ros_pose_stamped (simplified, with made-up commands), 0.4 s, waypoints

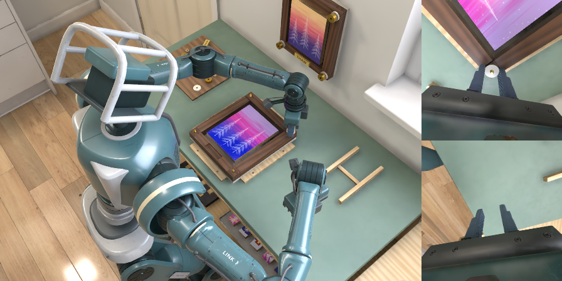R 365 -328 122, 0 1 -100, 100 2 0, 33. L 543 -31 52, -1 -1 -100, 67 74 -2, 27. Base. Camera -62 -739 1261, 24 54 -81, 87 -49 -7
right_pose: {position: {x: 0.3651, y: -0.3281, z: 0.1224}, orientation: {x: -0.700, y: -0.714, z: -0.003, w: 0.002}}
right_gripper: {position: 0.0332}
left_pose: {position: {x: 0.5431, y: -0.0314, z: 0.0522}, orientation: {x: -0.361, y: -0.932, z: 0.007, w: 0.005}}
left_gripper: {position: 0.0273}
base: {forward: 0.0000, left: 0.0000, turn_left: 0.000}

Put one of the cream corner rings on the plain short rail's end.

right_pose: {position: {x: 0.3651, y: -0.3281, z: 0.1223}, orientation: {x: -0.700, y: -0.714, z: -0.003, w: 0.002}}
left_pose: {position: {x: 0.5433, y: -0.0315, z: 0.0502}, orientation: {x: -0.362, y: -0.932, z: 0.007, w: 0.003}}
left_gripper: {position: 0.0393}
base: {forward: 0.0000, left: -0.0002, turn_left: 0.000}
